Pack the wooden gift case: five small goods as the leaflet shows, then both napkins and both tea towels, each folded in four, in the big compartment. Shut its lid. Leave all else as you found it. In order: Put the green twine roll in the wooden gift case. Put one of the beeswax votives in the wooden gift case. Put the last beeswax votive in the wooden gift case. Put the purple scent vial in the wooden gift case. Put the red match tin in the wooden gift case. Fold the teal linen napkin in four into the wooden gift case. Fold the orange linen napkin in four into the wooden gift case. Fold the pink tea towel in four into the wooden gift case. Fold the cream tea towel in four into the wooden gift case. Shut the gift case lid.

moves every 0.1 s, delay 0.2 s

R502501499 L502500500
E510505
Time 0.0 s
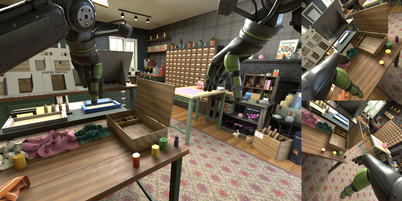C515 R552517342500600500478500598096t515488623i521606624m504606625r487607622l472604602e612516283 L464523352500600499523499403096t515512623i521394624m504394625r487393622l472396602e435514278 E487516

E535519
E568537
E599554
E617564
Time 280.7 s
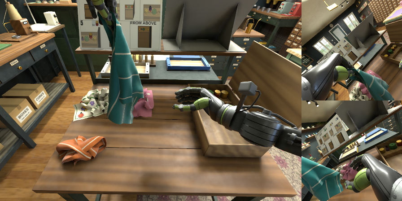C540 R527572338408531525527500596046t515516624i521577625m504577625r488577622l473579610e634567265 L480517346513594532467534412000t513452624i522445627m502451626r487453622l472451609e407520289 E500540

hold
hold
hold
hold
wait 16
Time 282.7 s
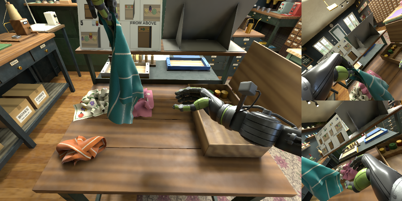C540 R527572338408531525527500596046t515516624i521577625m504577625r488577622l473579610e634567265 L480517346513594532467534412000t513452624i522445627m502451626r487453622l472451609e407520289 E500540

hold
hold
hold
hold
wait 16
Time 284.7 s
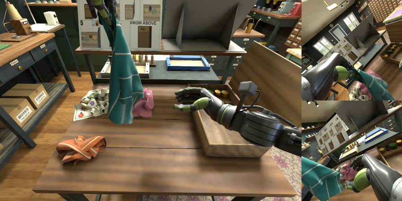C540 R527572338408531525527500596046t515516624i521577625m504577625r488577622l473579610e634567265 L480517346513594532467534412000t513452624i522445627m502451626r487453622l472451609e407520289 E500540

hold
hold
hold
hold
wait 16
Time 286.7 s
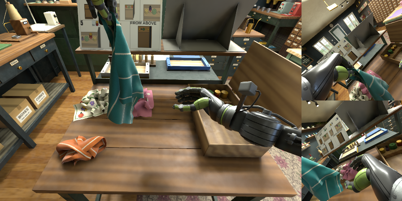C540 R527572338408531525527500596046t515516624i521577625m504577625r488577622l473579610e634567265 L480517346513594532467534412000t513452624i522445627m502451626r487453622l472451609e407520289 E500540

hold
hold
hold
hold
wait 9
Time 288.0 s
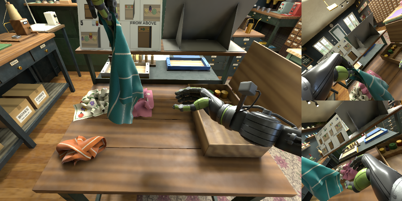C540 R527572338408531525527500596046t515516624i521577625m504577625r488577622l473579610e634567265 L480517346512594532467534412000t513452624i522445627m502451626r487453622l472451609e407520289 E500540

hold
hold
hold
hold
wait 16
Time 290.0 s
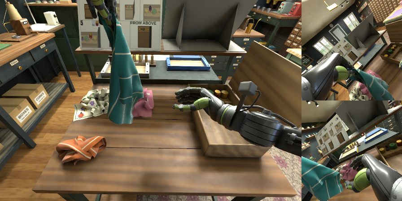C540 R527572338408531525527500596046t515516624i521577625m504577625r488577622l473579610e634567265 L480517346512594532467534412000t513452624i522445627m502451626r487453622l472451609e407520289 E500540

hold
hold
hold
hold
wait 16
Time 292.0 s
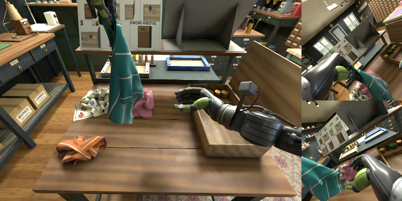C540 R527572338408531525527500596046t515516624i521577625m504577625r488577622l473579610e634567265 L480517346512594532467534412000t513452624i522445627m502451626r487453622l472451609e407520289 E500540

hold
hold
hold
hold
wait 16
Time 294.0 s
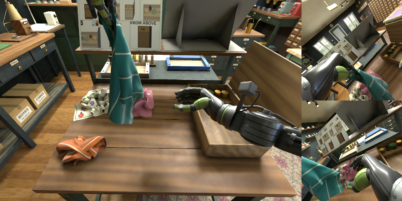C540 R527572338408531525527500596046t515516624i521577625m504577625r488577622l473579610e634567265 L480517346512594532467534412000t513452624i522445627m502451626r487453622l472451609e407520289 E500540

hold
hold
hold
hold
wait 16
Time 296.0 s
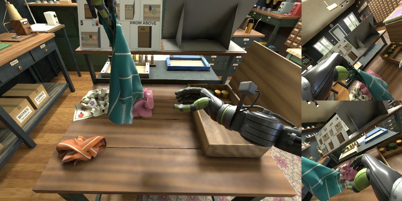C540 R527572338408531525527500596046t515516624i521577625m504577625r488577622l473579610e634567265 L480517346512594532467534412000t513452624i522445627m502451626r487453622l472451609e407520289 E500540

hold
hold
hold
hold
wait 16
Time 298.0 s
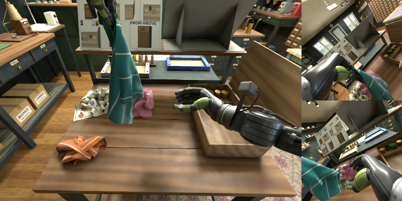C540 R527572338408531525527500596046t515516624i521577625m504577625r488577622l473579610e634567265 L480517346512594532467534412000t513452624i522445627m501451626r487453622l472451609e407520289 E500540

hold
hold
hold
hold
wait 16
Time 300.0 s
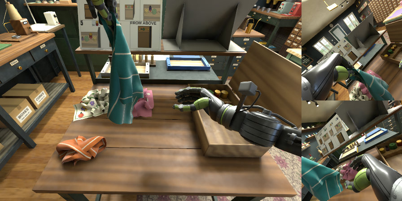C540 R527572338408531525527500596046t515516624i521577625m504577625r488577622l473579610e634567265 L480517346512594532467534412000t513452624i522445627m501451626r487453622l472451609e407520289 E500540

hold
hold
hold
hold
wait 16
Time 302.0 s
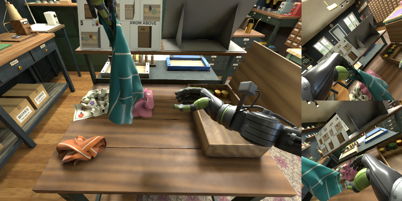C540 R527572338408531525527500596046t515516624i521577625m504577625r488577622l473579610e634567265 L480517346512594532467534412000t513452624i522445627m501451627r487453622l472451609e407520289 E500540

hold
hold
hold
hold
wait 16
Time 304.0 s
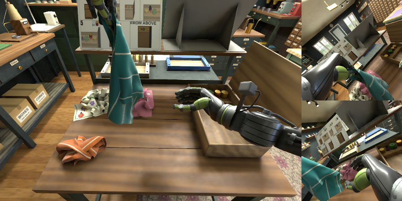C540 R527572338408531525527500596046t515516624i521577625m504577625r488577622l473579610e634567265 L480517346512594532467534412000t513452624i522445627m501451627r487453622l472451609e407520289 E500540

hold
hold
hold
hold
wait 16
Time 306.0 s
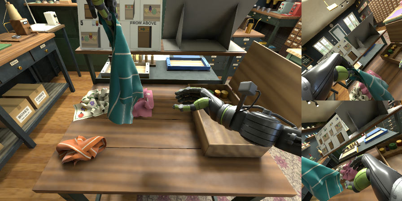C540 R527572338408531525527500596046t515516624i521577625m504577625r488577622l473579610e634567265 L480517346512594532467534412000t513452624i522445627m501450627r487453622l472451609e407520289 E500540

hold
hold
hold
hold
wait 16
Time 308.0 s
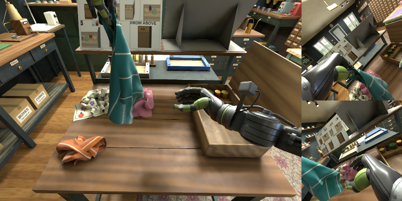C540 R527572338408531525527500596046t515516624i521577625m504577625r488577622l473579610e634567265 L480517346512594532467534412000t513452624i522445627m501450627r487453622l472451609e407520289 E500540

L502500500501500504500
L503499500502501508500
L505499501503501512500
L506499502503501515500
L506499502504501516500
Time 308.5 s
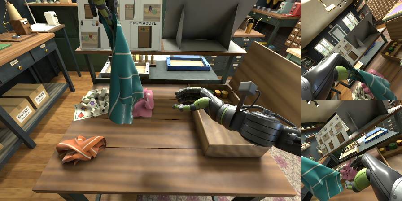C540 R527572338408531525527500596046t515516624i521577625m504577625r488577622l473579610e634567265 L480517347506594534463533413000t513452624i522445627m501450627r487453622l472451609e408519290 E500540

L505500502504501517500
L505500502504501517500
L505499502504501516500
L505499502504501516500
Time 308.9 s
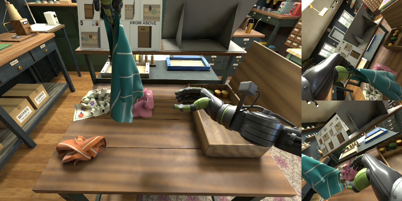C540 R527572338408531525527500596046t515516624i521577625m504577625r488577622l473579610e633567265 L480516348484591539454528416000t513452624i522445627m501450627r487453622l472451609e414514291 E500540

L505500501504501516500
L505501502504501516500
L505500502504502516500
L505500502504502517500e503493495
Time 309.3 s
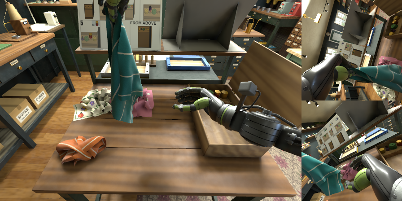C540 R527572338408531525527500596046t515516624i521577625m504577625r488577622l473579610e633567265 L481516350464582544447521418000t513452624i522445627m501450627r487453622l472451609e420510292 E500540

L505500502504501517500
L505500502504501516500
L505501502504501516500
L504501502504501516500
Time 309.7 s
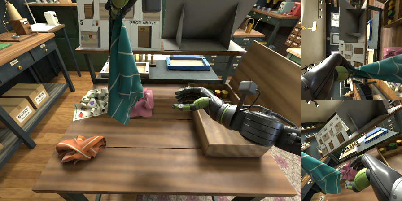C540 R527572338408531525527500596046t515516624i521577625m504577625r488577622l473579610e633567265 L482515352447568550441512420000t513451624i522445627m501450627r487453622l472451609e426506291 E500540

L504501502504501516500
L503501501503501513500
L503501500502501510500
L502500500
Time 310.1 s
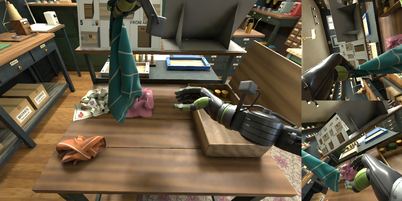C540 R527572338408531525527500596046t515516624i521577625m504577625r488577622l473579610e633567265 L482514353434552554438503422000t513451624i522445627m501450627r487453622l472451609e430504291 E500540

hold
hold
hold
hold
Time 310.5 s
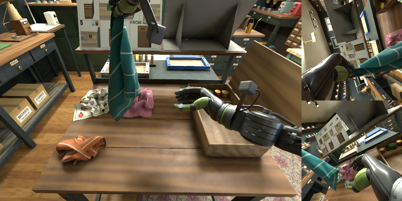C540 R527572338408531525527500596046t515516624i521577625m504577625r488577622l473579610e633567265 L482514354431547555437500422000t513451624i522445627m501450627r487453622l472451609e432503291 E500540

hold
hold
L502500499500500501500
hold
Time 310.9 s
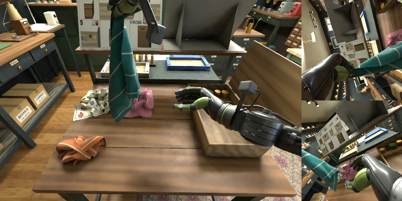C540 R527572338408531525527500596046t515516624i521577625m504577625r488577622l473579610e633567265 L482514354431547555437500422000t513451624i522445627m501450627r487453622l472451609e432503291 E500540

hold
hold
hold
hold
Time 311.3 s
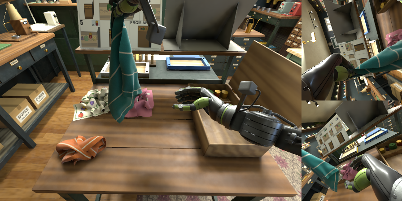C540 R527572338408531525527500596046t515516624i521577625m504577625r488577622l473579610e633567265 L482514354431546555437499422000t513451624i522445627m501450627r487453622l472451609e432503291 E500540

hold
hold
hold
hold
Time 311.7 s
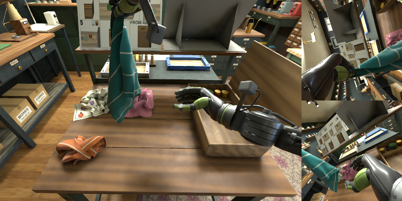C540 R527572338408531525527500596046t515516624i521577625m504577625r488577622l473579610e633567265 L482514354431546555437499422000t513451624i522445627m501450627r487453622l472451609e432503291 E500540

hold
hold
hold
hold
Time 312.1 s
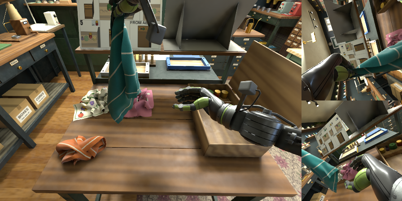C540 R527572338408531525527500596046t515516624i521577625m504577625r488577622l473579610e633567265 L482514354431546555437499422000t513451624i522445627m501450627r487453622l472451609e432503291 E500540

hold
hold
hold
hold
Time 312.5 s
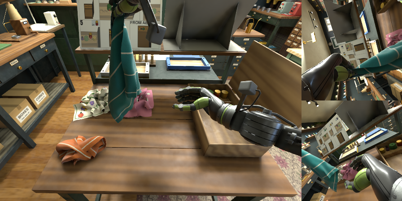C540 R527572338408531525527500596046t515516624i521577625m504577625r488577622l473579610e633567265 L482514354431546555437499422000t513451624i522445627m501450627r487453622l472451609e432503291 E500540

hold
hold
hold
hold
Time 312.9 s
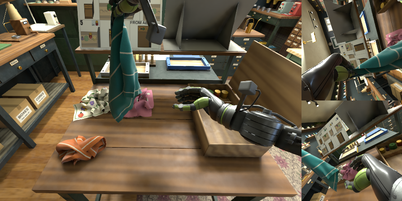C540 R527572338408531525527500596046t515516624i521577625m504577625r488577622l473579610e633567265 L482514354431546555437499422000t513451624i522445627m501450627r487453622l472451609e432503291 E500540

hold
hold
hold
hold
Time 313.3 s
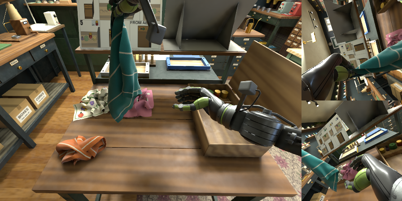C540 R527572338408531525527500596046t515516624i521577625m504577625r488577622l473579610e633567265 L482514354431546555437499422000t513451624i522445627m501450627r487453622l472451609e432503291 E500540

hold
hold
hold
hold
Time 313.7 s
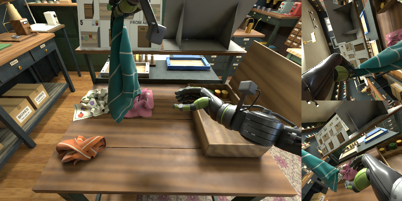C540 R527572338408531525527500596046t515516624i521577625m504577625r488577622l473579610e633567265 L482514354431546555437499422000t513451624i522445627m501450627r487453622l472451609e432503291 E500540

hold
hold
hold
hold
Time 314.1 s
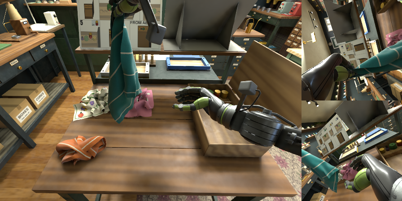C540 R527572338408531525527500596046t515516624i521577625m504577625r488577622l473579610e633567265 L482514354431546555437499422000t513451624i522445627m501450627r487453622l472451609e432503291 E500540

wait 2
L501500498500503500500
L501500497499507500500
L500500496497512500500
L500500496497515499500
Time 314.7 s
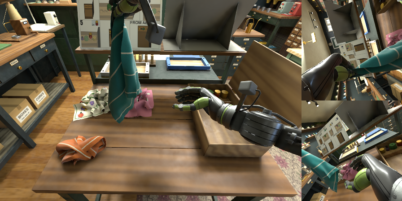C540 R527572338408531525527500596046t515516624i521577625m504577625r488577622l473579610e633567265 L483514354432547556436499423000t513451624i522445627m501450627r487453622l472451609e431504291 E500540

L500500496497516499500
L501500496496516500500e470511493
L501500496496516500500
L501499496496516499500
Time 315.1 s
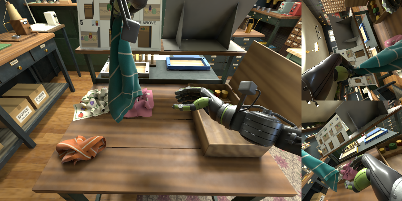C540 R527572338408531525527500596046t515516624i521577625m504577625r488577622l473579610e633567265 L483514353445550567422497438000t513451624i522446627m501450627r487453622l472451609e423507291 E500540

L500500497496516499500
L500500497497516500500
L500500497497516500500
L500500497496516499500
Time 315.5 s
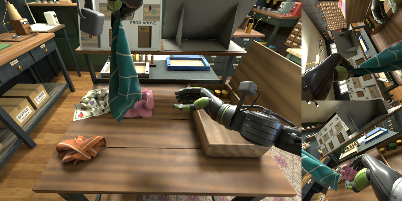C540 R527572338408531525527500596046t515516624i521577625m504577625r488577622l473579610e633567265 L483514352462554575409495458000t513452624i522446627m501450627r487453622l472451609e415511289 E500540

L500500497496516499500
L500500497496516500500
L500500497496517500500
L500500498496516499500
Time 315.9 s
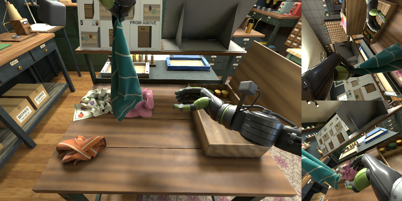C540 R527572338408531525527500596046t515516624i521577625m504577625r488577622l473579610e633567265 L483514351481559579402494481000t512452624i522446627m501450627r487453622l472451609e410517289 E500540

L500500498497516499500e489513498
L501501497497516500500
L501500497496516500500
L501501498496516500500
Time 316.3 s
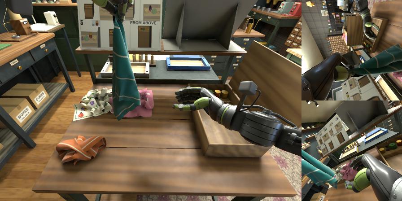C540 R527572338408531525527500596046t515516624i521577625m504577625r488577622l473579610e634567265 L484514350501563578400495506000t512452624i522446627m501450627r487453622l472451609e407521290 E500540

L501501498496517499500
L500501498496517499500
L500500498496516500500
L501500498497515500500
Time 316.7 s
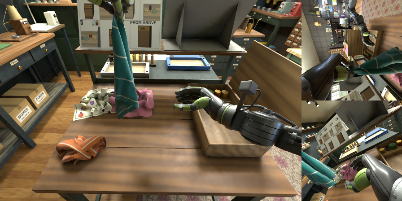C540 R527572338408531525527500596046t515516624i521577625m504577625r488577622l473579610e634567265 L484514349520567571405497530000t512452624i522447627m501450627r487453622l472451609e408525293 E500540

L502501498497513500500
L501501499498509500500
L501501499499505500500
hold
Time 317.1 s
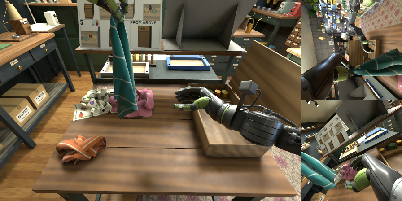C540 R527572338408531525527500596046t515516624i521577625m504577625r488577622l473579610e634567265 L484514348536570562414499551000t512452624i522447627m501450627r487453622l472451609e412527296 E500540

hold
L502500498
Le494499496
hold
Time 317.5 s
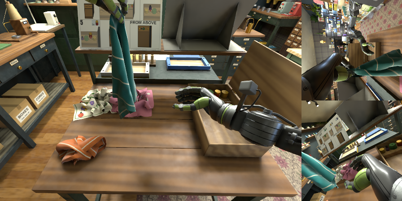C540 R527572338408531525527500596046t515516624i521577625m504577625r488577622l473579610e634567265 L484514348539570560416500555000t512452624i522447627m501450627r487453622l472451609e413528297 E500540

hold
hold
hold
hold
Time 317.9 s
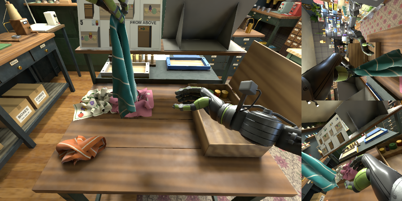C540 R527572338408531525527500596046t515516624i521577625m504577625r488577622l473579610e634567265 L484514348539570560416500554000t512452624i522447627m501450627r487453622l472451609e412527297 E500540

hold
hold
hold
hold
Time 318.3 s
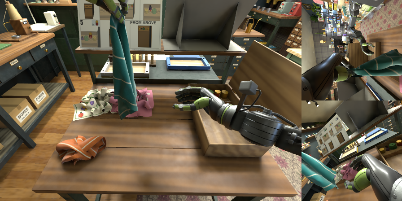C540 R527572338408531525527500596046t515516624i521577625m504577625r488577622l473579610e634567265 L484514348539570560416500554000t512452624i522447627m501450627r487453622l472451609e412527297 E500540

hold
hold
hold
hold
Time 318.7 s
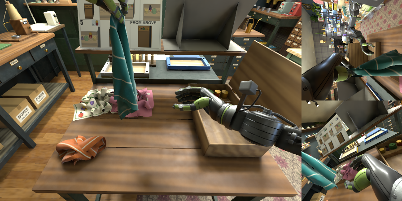C540 R527572338408531525527500596046t515516624i521577625m504577625r488577622l473579610e634567265 L484514348539570560416500554000t512452624i522447627m501450627r487453622l472451609e412527297 E500540

hold
hold
hold
hold
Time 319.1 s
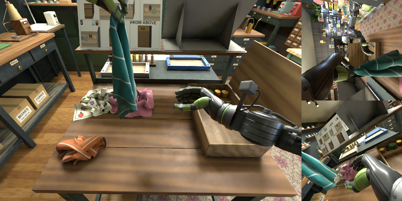C540 R527572338408531525527500596046t515516624i521577625m504577625r488577622l473579610e634567265 L484514348539570560416500554000t512452624i522447627m501450627r487453622l472451609e412527297 E500540

hold
hold
hold
hold
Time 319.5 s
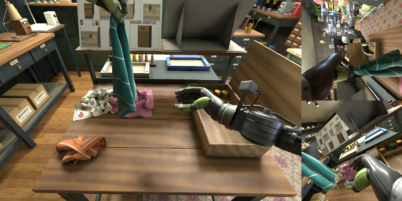C540 R527572338408531525527500596046t515516624i521577625m504577625r488577622l473579610e634567265 L484514348539570560416500554000t512452624i522447627m501450627r487453622l472451609e412527297 E500540

hold
hold
hold
R499502497500499501500 L500501496500503500500
R496502495500497502500 L498501493501507499500
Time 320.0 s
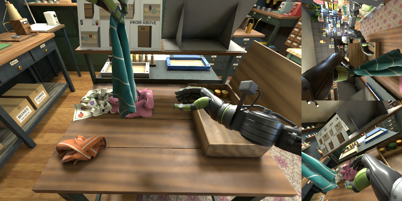C540 R527572338408531525527500596046t515516624i521577625m504577625r488577622l473579610e634567265 L484514348539570560416500554000t512452624i522447627m501450627r487453622l472451609e412527297 E500540

R492503494500495502500 L495502490501511498500
R489504493500493502500 L494503487501514497500
R488504492500493503500 L494502485502515497500
R488504492500493503500 L494503486502515497500
